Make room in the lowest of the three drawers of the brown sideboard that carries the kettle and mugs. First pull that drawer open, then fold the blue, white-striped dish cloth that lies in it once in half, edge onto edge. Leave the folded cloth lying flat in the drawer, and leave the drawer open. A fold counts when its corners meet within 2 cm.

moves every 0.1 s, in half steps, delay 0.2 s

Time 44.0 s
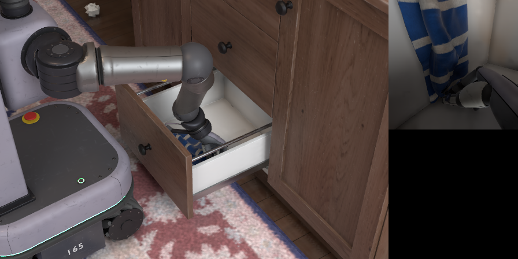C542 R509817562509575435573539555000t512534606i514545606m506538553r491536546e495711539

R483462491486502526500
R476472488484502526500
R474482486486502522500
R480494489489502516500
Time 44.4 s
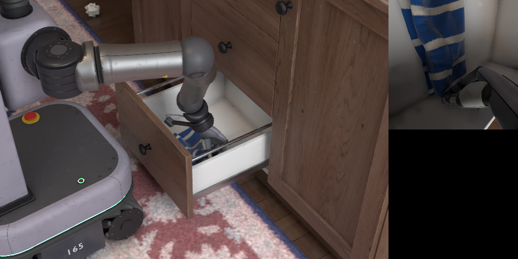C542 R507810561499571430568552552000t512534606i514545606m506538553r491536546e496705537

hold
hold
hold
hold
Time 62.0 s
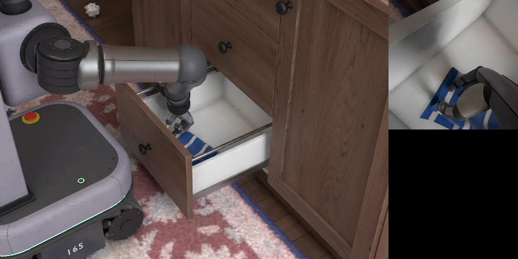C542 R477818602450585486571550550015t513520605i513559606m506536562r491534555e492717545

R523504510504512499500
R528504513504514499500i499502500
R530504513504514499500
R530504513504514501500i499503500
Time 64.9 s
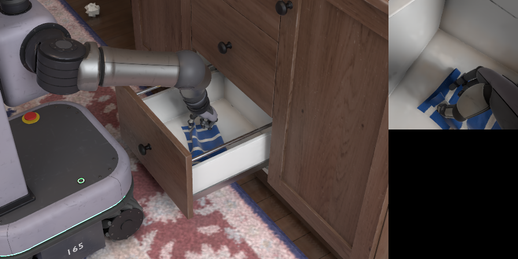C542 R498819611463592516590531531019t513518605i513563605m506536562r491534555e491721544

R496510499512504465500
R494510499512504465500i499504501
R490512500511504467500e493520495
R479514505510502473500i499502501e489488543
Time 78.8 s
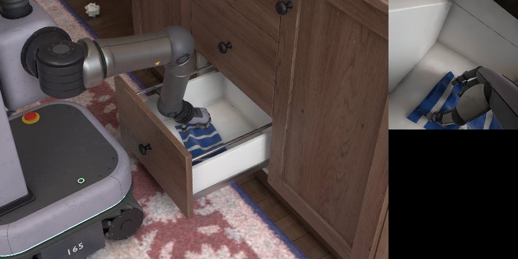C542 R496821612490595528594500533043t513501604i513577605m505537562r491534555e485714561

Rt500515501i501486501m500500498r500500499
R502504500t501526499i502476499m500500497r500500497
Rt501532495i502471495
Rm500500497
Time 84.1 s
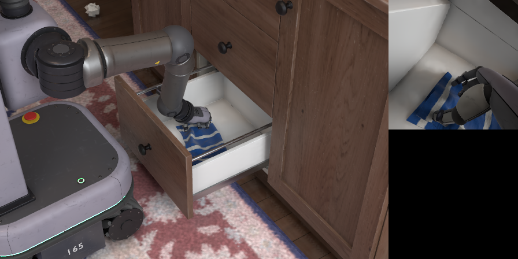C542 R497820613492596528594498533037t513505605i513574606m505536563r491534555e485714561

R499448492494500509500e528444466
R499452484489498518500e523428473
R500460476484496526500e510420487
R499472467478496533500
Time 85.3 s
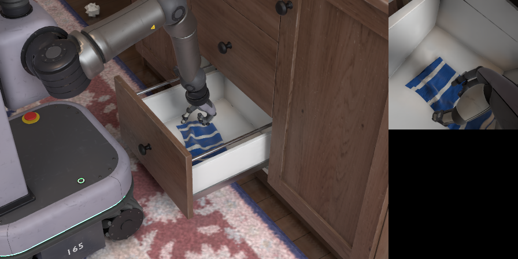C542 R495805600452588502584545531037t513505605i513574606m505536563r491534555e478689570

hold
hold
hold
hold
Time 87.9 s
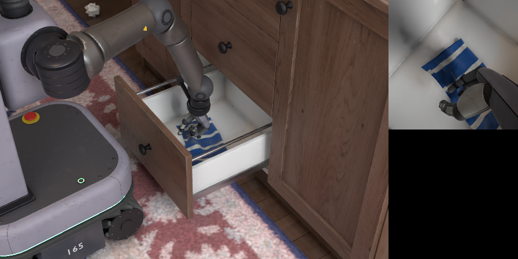C542 R488817599436577492570562535016t513519604i513559605m505536562r492534555e473703576

Ri500501500
hold
R498502500i500503501
R498488500i500504501
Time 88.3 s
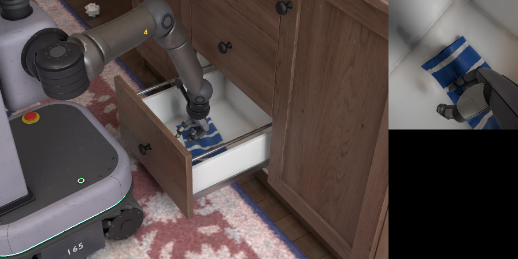C542 R487818599437577492571562535018t512517604i513559605m505536562r492534556e473705576

R498474498
R504462490i499504500
R509460479i500501500
R516470462i500499500
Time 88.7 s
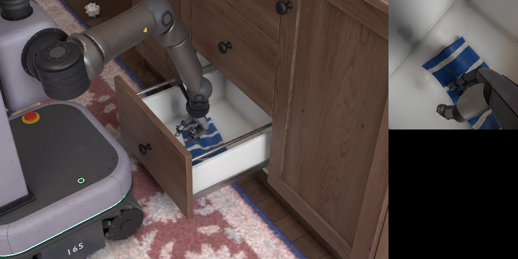C542 R487815598437577492570562535020t512517604i513563606m505536562r492534556e473702576

R518486450
R514506454
R505522466
R499534482
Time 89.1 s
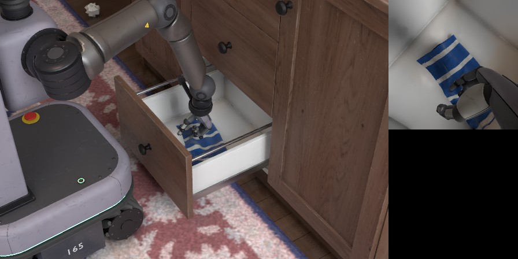C542 R490812592437577492571562535020t512517604i513562606m505536562r492534556e477697572

R495536491
R494534497
R494528499
hold
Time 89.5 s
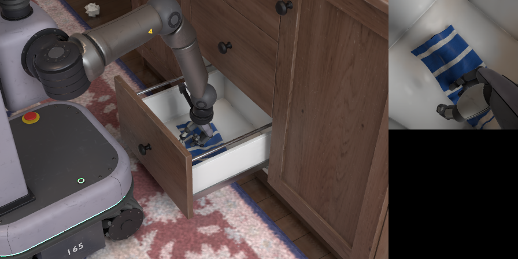C542 R489817589436577491570562535020t512517604i513562606m505536562r492534556e478701571

R498510500
hold
R498504500
R498492500i499503500
R498480500i499504500e503462494
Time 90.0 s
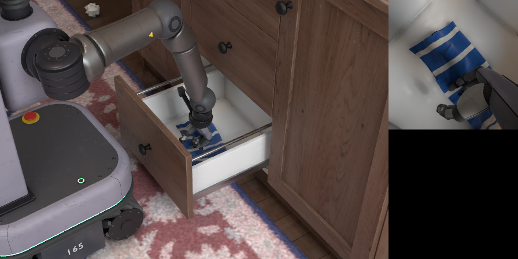C542 R489818589437577492571562535018t512517604i513559605m505536562r492534556e478703571

R500464502i499504500e501450496
R503452507i500501500e496442499
R505450519i500499500e482446513
R509454534e470454523
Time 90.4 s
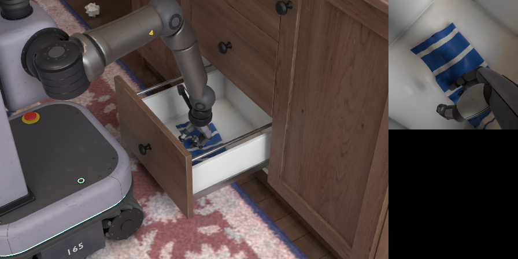C542 R489815589437577492570562535020t512517604i512563605m505536562r492534556e479698570

R510464536e468466525
R509474534e474476520
Re484480510
R502494512
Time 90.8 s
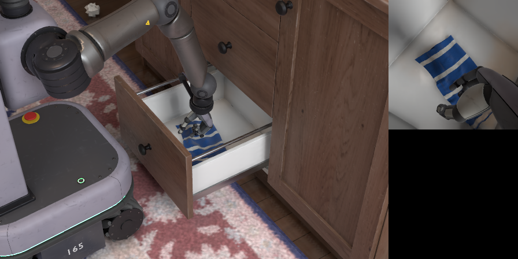C542 R490807594437577492570562535020t512517604i512562605m505536562r492534556e475694574

hold
hold
hold
R496484499503496496500t500495500i500505500
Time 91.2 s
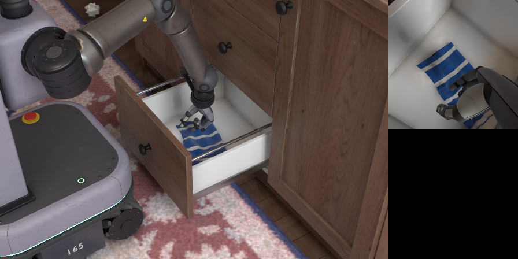C542 R491806596436577492570562535020t512517604i512562605m505536562r492534556e474693574

R492464499503492494500t500487500i500513500
R488432498504486488500t500487500i500513500
R482406497503480484500
R478384496504474478500
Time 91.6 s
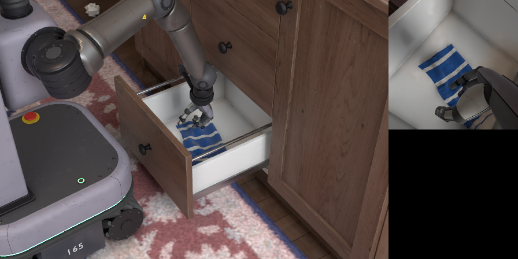C542 R490801596439579490571560538034t512508604i512572605m505536562r492534556e473688574

R474374496504470476500e437364478
R474376496504470478500e430372472
R474386496503474480500e426388470
R480410497502478486500e431412475
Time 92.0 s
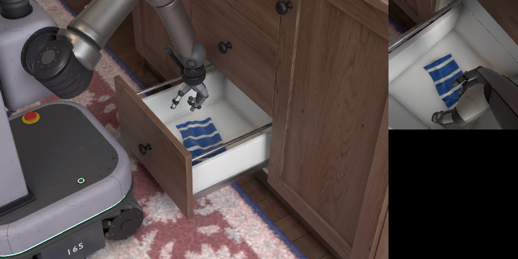C542 R487782595451586484571550550040t512503604i512575605m505536562r492534556e465668571

R486434498502484490500e444436481
R492462499
hold
hold
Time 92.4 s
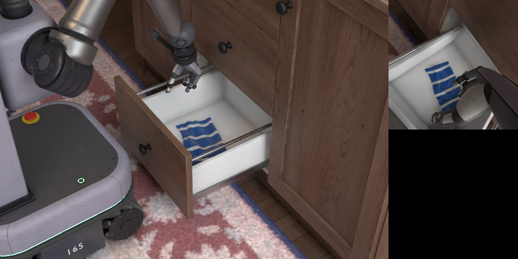C542 R485769595459589481569544558040t512503604i512575605m505536562r492534556e457657568

hold
R500502500500500498500
hold
hold
R500502500500500500500
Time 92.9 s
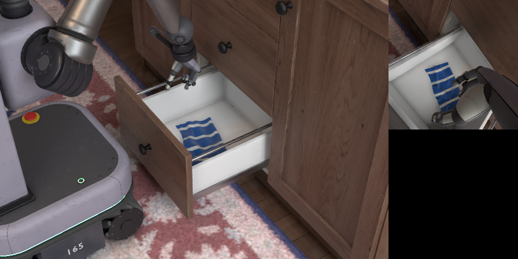C542 R484768594460590480569543558040t512503604i512575605m505536562r492534556e457657567

hold
hold
hold
hold
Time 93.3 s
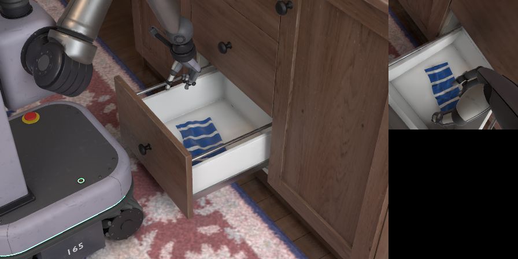C542 R484768594460590481569544558040t512503604i512575605m505536562r492534556e457657567

hold
hold
hold
hold
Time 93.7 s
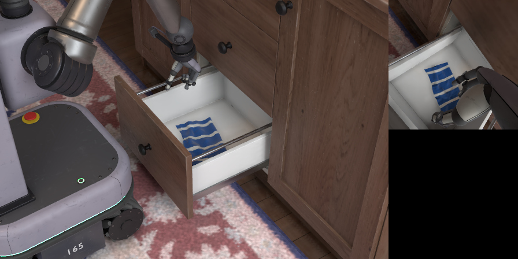C542 R484768594460589480569544558040t512503604i512575605m505536562r492534556e457657567

done
